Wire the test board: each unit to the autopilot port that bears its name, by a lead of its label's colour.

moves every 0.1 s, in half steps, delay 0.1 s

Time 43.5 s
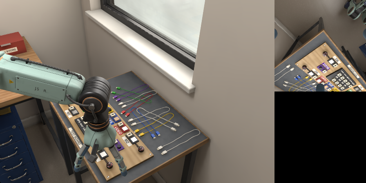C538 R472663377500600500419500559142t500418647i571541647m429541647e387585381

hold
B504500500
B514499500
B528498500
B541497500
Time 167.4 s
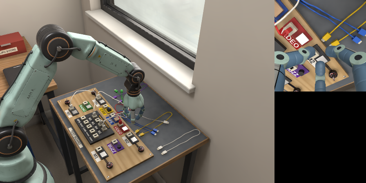C538 R495710471500600497580499440021t500482646i516509647m484509646e431597442

R512522498496558501500
R510522498496560501500
R507524497496560501500
R506524500498558501500
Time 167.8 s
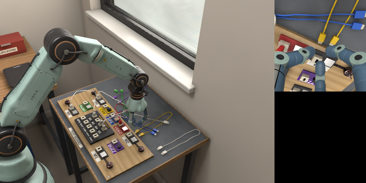C538 R497715471497600495546497411021t500482646i516509647m484509646e435601444

R504528500499548503500
R506530498499536503500
R504532499498520501500
R502528499
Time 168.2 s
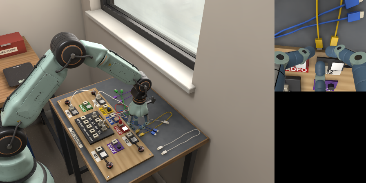C538 R499722470494600495515496401021t500482646i516509647m484509646e440605445

R500518500
hold
hold
R503508507500490500500
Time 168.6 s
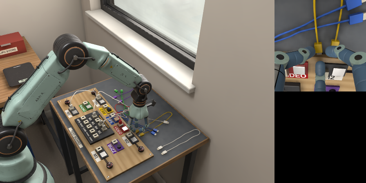C538 R499725470494600495514496401021t500482646i516509647m484509646e442607446

R508516516500480500500
R507520512500484500500
R502516506
R504508505
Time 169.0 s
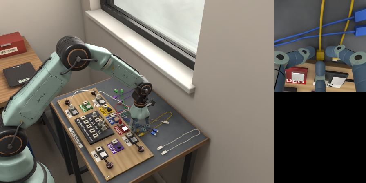C538 R500728473494600494524496403021t500482646i516509647m484509646e443609448

R507506506
R508506510m500500501
R508506510
R504506505m503498500
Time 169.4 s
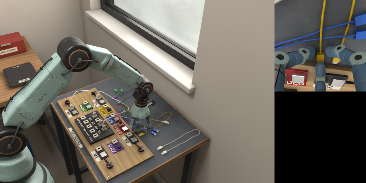C538 R501728474494600494524496403024t500482646i516509647m481512647e444611449

R499508498m505496500
R496508495
R497508497
R501510502
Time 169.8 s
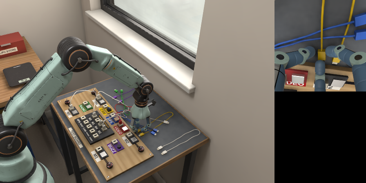C538 R501728474494600494524496403019t500482646i516509647m486508646e444611449

R503510503
R503510503m497502502
hold
Rm496503502
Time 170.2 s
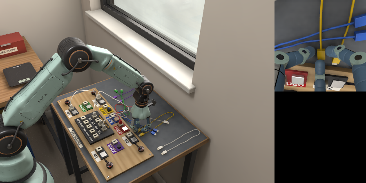C538 R501729474494600494524496403019t500482646i516509647m487507645e444611449

Rm496502502
Rm497502502
hold
Rt500502500i498499500m502499500
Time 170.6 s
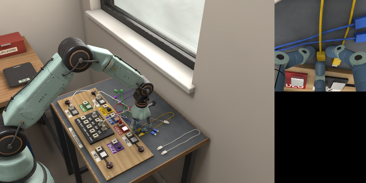C538 R501729474494600494524496403021t500482646i516509647m483510648e444611449

Rt500504500i496497500m502499499
Rt500504500
R500502500t500504500i498499500m502499499
Rt500503498i496497497m507496497
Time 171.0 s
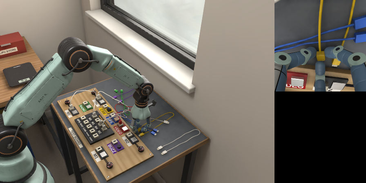C538 R501729474495600495524496403018t500485647i514508647m484509647e444611449

R500496500t500506496i491494494m512493494
R500486500t500510495i486491492m515491492
R500476500i487492493m512493494
R500472500t500510495m506497497
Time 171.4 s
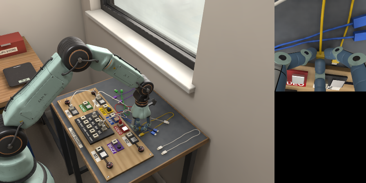C538 R501727474494600495524496403010t500486646i511508645m490505644e444611449

R500474500i489490493
R500480500i490490493
R500490500i490489493
hold
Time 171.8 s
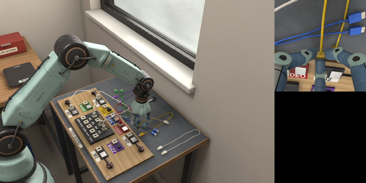C538 R501722474494600495524496403010t500486645i511509645m490505645e442608447

hold
R497486503500498500500i490488493
R494470507502492499500
R483454513503474497500
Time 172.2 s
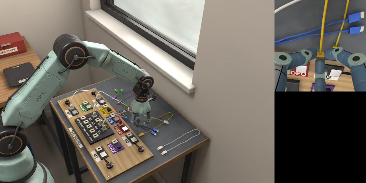C538 R501720475495600495525496403010t500486646i511508645m490505645e441607447

R474444523505458496500i491487492m506498497
R463442533507450495500
R458450541507448497500
R451460546506448498500i491488493m504498498
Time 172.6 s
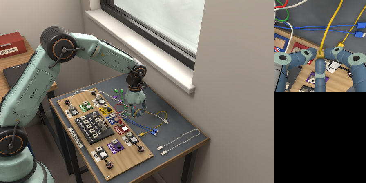C538 R495708480499600498554499416010t500486646i512507645m490505645e433600446

R448470549504448499500
R445478553503446501500
R444486555501446502500t501510495i491487493m504499499
R443494553507448502500
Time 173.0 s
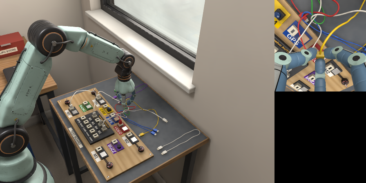C538 R483702491500600500583500445010t500486646i512507645m490505645e424595446

R443500553516448503500
R445508553521448505500t501510495m502499499
R448518549524448508500
R455524545523452511500
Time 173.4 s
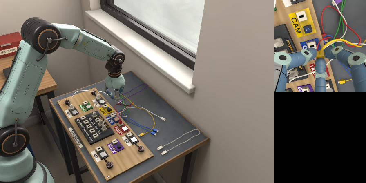C538 R470703504496599511598506483010t500486646i512507646m491505645e419593448

R463526537519462510500
R472524528511478507500
R482518515t500510496i487493493m510494494
R490512508
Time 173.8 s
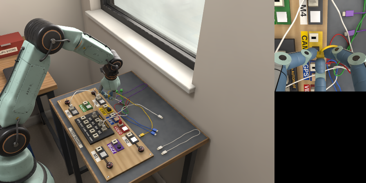C538 R462708511487597520599512507010t500486646i512507646m491505645e421595450

hold
hold
Rt500508496i490492494m508495495
Rt500506497i492493496m506497496
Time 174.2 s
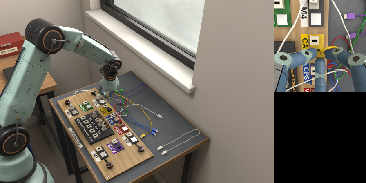C538 R461709512486597520599512507010t500486646i511509645m491505645e421595451

hold
Rt500507497
hold
hold
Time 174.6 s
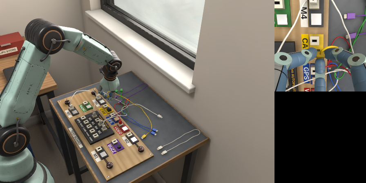C538 R462709512486597520599512507010t500486646i511509646m490505645e421595451

hold
hold
hold
hold
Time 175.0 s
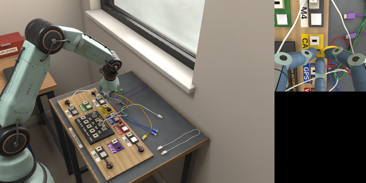C538 R462709512486597520599512507010t500486646i511509646m490505645e421595451

hold
hold
R493502505
R484508508
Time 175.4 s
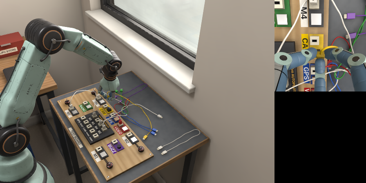C538 R461709512486597520599512507010t500486646i511509646m490505645e421595451

R477516513
R474522516t500506497i493494496m506497497
R478530515
R483534511m505497497
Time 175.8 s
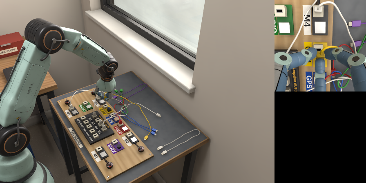C538 R456713515487597520599512507010t500486646i511509646m490505645e420596453

R489530506
R496524501
R498518501
R500514500
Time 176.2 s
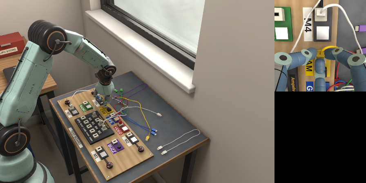C538 R454720516486597520599512507011t500486646i511509646m490505645e421598456

R500508500
hold
hold
Rt500507497i491493495m507497497
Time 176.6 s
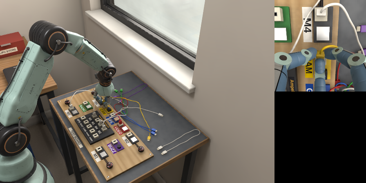C538 R454721516487597520599512507010t500486646i511509646m490505645e422599457

R501502497
R502500495i493494496m506498497
R504502494t500506498m505498498
R505502492t500505498i495495497m503499498
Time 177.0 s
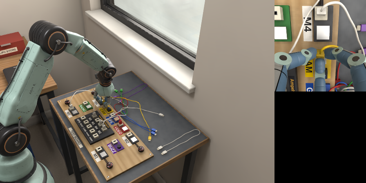C538 R455721515486597520599512507010t500486646i511508646m491505645e422599456

R505502492499500498500t500504498i496496498m502500499
R504500494498498494500i495496498m502499499
R502500495497498493500t500505498m502499499
R502500493495498493500i494495497m502499499
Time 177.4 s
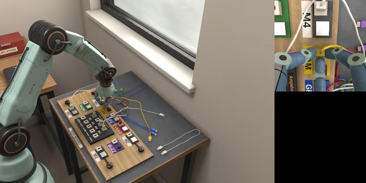C538 R456721514490598519599509507009t500485646i512509646m493504644e421598456

R502498493495498493500
R502498495497498493500
R502500495496498491500
R502500495496498491500
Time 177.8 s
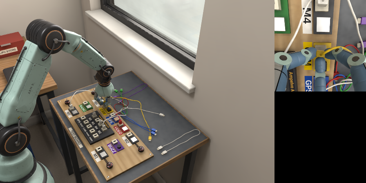C538 R456720513494598517600505509008t500485646i511509646m493504643e420597455

hold
R501500497499500498500
hold
hold
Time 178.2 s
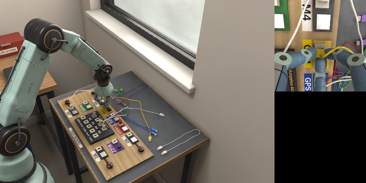C538 R457720512497599516600501509008t500485647i511509646m494504643e419597455

hold
R502502499498494501500t500507497i493494496m502499499
R502502499497488503500t500511495i488491493m507496496
R503504501497488503500t500514493i484488490m511494494
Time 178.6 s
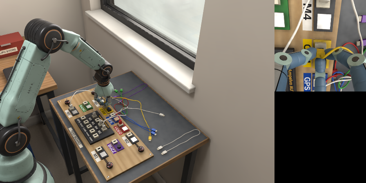C538 R457720512497599515599502512007t500486646i510509646m494503643e419597455

R501508502499488498500t500514493i484487489m509495494
R496510501507490489500
R493510498512492481500
R497510497509494484500m508496495
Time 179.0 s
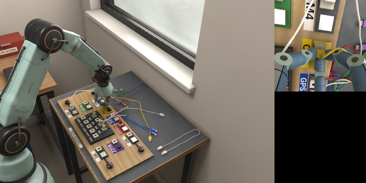C538 R456721512500598517598497520004t500487646i509509646m497501641e419597455

R500510500500496496500
R503512503491496510500
R506512504485496523500
R506512504483496528500
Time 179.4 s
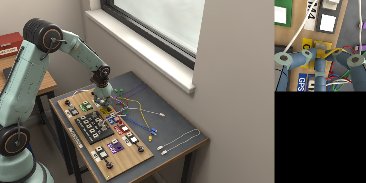C538 R456721512498599516597498524004t500487646i509509645m497501641e418596455

R506514504482496526500
R503514501489498517500
R498514501498500505500
R495514498507500489500
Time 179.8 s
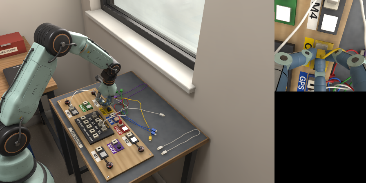C538 R457722513484598507596514526003t500487646i508509645m497501641e424603459

R493516498511500479500
R493514498512500481500
R496514500507500489500
R499514503496500506500
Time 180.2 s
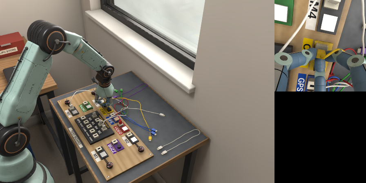C538 R457722512496599515597500526003t500487646i507510645m497501641e420598456

R501514504487500518500
hold
R498514501500502500500
hold
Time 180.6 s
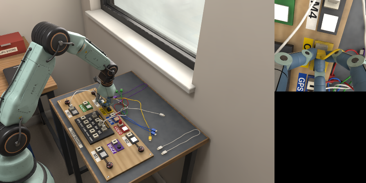C538 R457722512489599510596508526003t500487646i507510644m497500641e423601458

hold
hold
R496506501t500512494i488489493m506498497
R496500501t500505497i496494497m498502501
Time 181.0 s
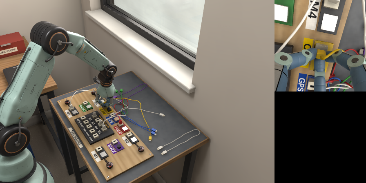C538 R457722512490599511596507525003t500487646i507510644m497501641e422600458

Rt500497500i505499501m490507505
R498502501t500495501i508501502m487508506
R500496500497506499500t500495501i509500502m488508505
R500490500494514496500i508499502m493504502
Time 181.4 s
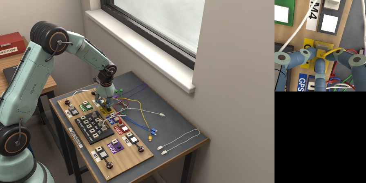C538 R457722512490599511597507525014t500483646i512511646m490506645e422600458

R499488498494518496500i507497501m494504502
R501488497494518496500i502498500m496502501
R501486497494518496500i499499500m499500500
R500488500495516498500m501499500
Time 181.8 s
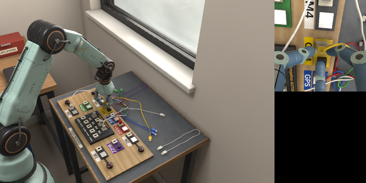C538 R457719512495600507599504512023t500481647i518509647m483510647e420599457

R500494500497510499500
hold
hold
hold
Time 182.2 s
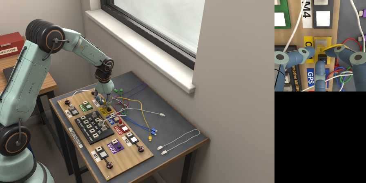C538 R457718512496600506600504505021t500481647i516509647m484509647e419598457

hold
R498502505t500503500i497499500m503499500
R495504510t500505500i495497500m505497500
R496504508t500505500i495497500
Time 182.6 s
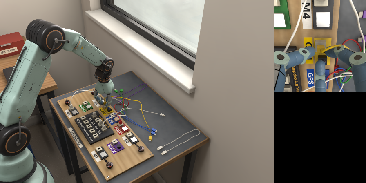C538 R457718512496600506600504505019t500483647i515509647m485509647e419598457

Ri499499500m505497500
Rt500500499m505497499
Ri500499499m505497500
Rm505497500
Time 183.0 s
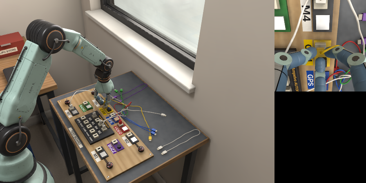C538 R456719513496600506600504505012t500484647i514509647m492505647e419599458

Rm505498500
Rt500504499i494496497m504498497
Rt500508497i489493495m508496494
Rt500511495i485491492m510494492
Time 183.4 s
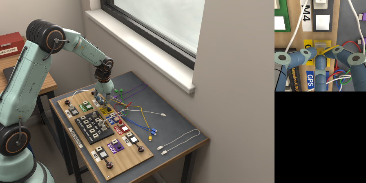C538 R456719513496600506600504505007t500485646i513508647m497502645e419599458

Rt500511495
Rt500507497i491493495m504497497
R501502497498498501500
R505504496499494503500
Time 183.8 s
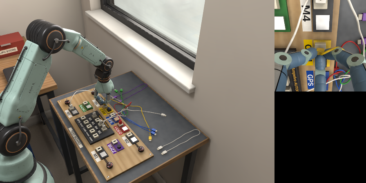C538 R456719513496600506600504505004t500486646i510508646m498501644e419599458

R505504496499494503500t500508496i490492494m505497496
R504504494497494503500t500509496i489491494m507496496
Rt500510496i488491493m508496495
R501504497t500510495i487490492m508495494
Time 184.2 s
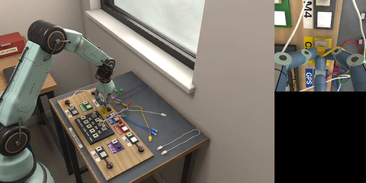C538 R457719512494600504599506510004t500486646i510509646m498501644e420599458

R502504499
Rt500511495
hold
hold
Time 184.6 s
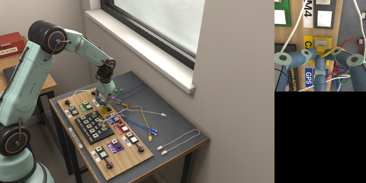C538 R457719512494600504599506510003t500486646i510509646m498501643e420600458

R500504500501490497500t500515492i482487488m513493490
R498504501502480495500t500516492i481486487m515492489
R499506503503480497500t500517491i481486486
R499508503503484497500
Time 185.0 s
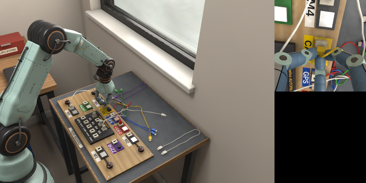C538 R457719512495600505598504519002t500486646i509509646m499500643e420599458

R496510500506488487500
R493512498511492479500m515492489
R493510498509496484500
R498510501502496495500
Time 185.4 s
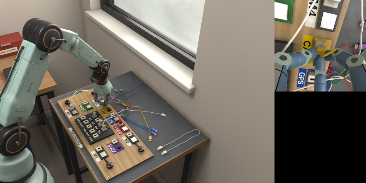C538 R457720512504599511596493527002t500487646i508509645m499500643e417597456

R504510505493498511500
R508510505485498523500
R508506505482498526500m511494491
R506502504484498525500
